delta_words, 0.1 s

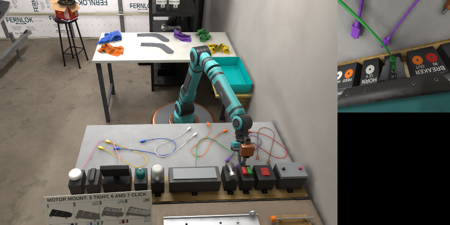R 412 1148 934, 3 81 -58, 100 0 5, 13. Camera 1209, 1 65 76, 100 -1 0

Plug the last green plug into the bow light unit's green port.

R down 2 tipaway 0 close 13
